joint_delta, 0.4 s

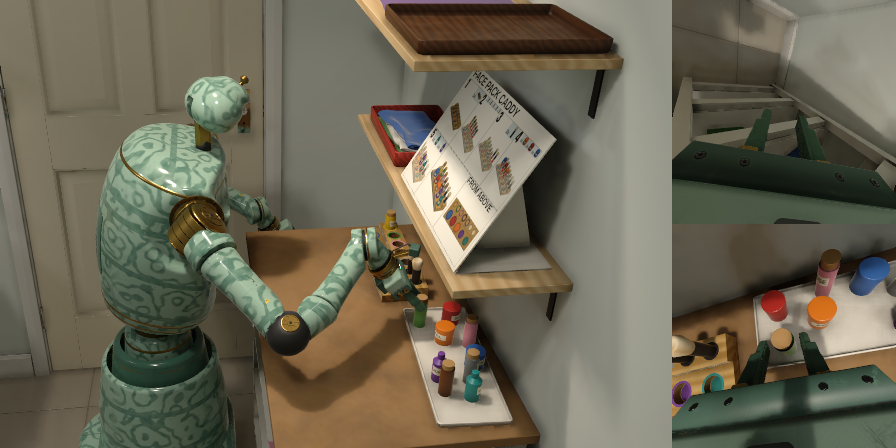R joints 68 51 -46 114 71 -99 -99, 634 -278 858, 66 -1 -75, -4 -100 -2, 42. L joints -11 54 -14 127 28 -64 -24, 410 333 622, 56 0 -83, 83 0 56, 35. Torso joints 173. Base. Camera 154 -1751 1896, 16 86 -48, 99 -16 4

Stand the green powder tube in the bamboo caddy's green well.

R494488497476477522481500 B500500500
